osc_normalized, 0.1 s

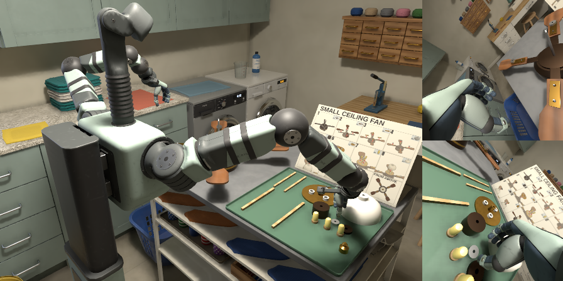R 527 -465 67, 0 -1 -100, 87 49 0, 35, tips 12 16 104, 18 63 105, 3 63 105, -11 64 102. L 426 330 282, 0 0 -100, -99 -17 0, 48, tips 13 -9 104, 17 -70 106, 4 -70 105, -10 -71 103. Base. Camera -361 -785 712, 63 65 -42, 71 -70 -1

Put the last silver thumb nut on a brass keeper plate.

[-0.002, 0.005, -0.028, 0.000, 0.000, 0.000, 0.14, 0.000, 0.000, 0.000, 0.000, 0.000, 0.000, 0.000, 0.000, 0.000, 0.000, 0.000, 0.000, 0.000, 0.000, 0.000, 0.000, 0.000, 0.000, -0.20, 0.000, 0.000, 0.000, 0.000, 0.000, 0.000, 0.000, 0.000, 0.000, 0.000, 0.000, 0.000, 0.000, 0.000, 0.000]
